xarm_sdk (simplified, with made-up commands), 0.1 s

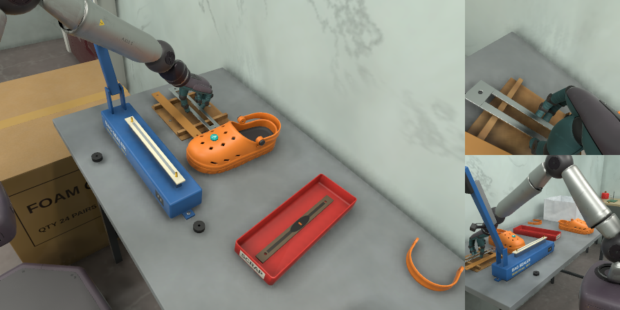R 688 15 828, 2 3 -100, 99 -13 2, 31, tips 14 22 124, 24 68 125, 6 69 125, -10 41 58, -21 38 56. Camera 144 -644 1468, 54 47 -70, 73 -68 9
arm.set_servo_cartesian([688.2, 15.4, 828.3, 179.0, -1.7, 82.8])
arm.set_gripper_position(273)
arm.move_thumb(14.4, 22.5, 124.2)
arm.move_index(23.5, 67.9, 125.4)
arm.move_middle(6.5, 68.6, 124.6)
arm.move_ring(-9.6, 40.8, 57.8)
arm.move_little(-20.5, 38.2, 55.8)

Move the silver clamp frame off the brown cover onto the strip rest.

arm.set_servo_cartesian([687.9, 15.4, 828.0, 179.0, -1.7, 82.8])
arm.set_gripper_position(213)
arm.move_thumb(14.9, 24.4, 123.7)
arm.move_index(23.6, 66.9, 124.9)
arm.move_middle(6.5, 68.1, 124.1)
arm.move_ring(-9.7, 40.9, 57.4)
arm.move_little(-19.9, 38.2, 56.2)
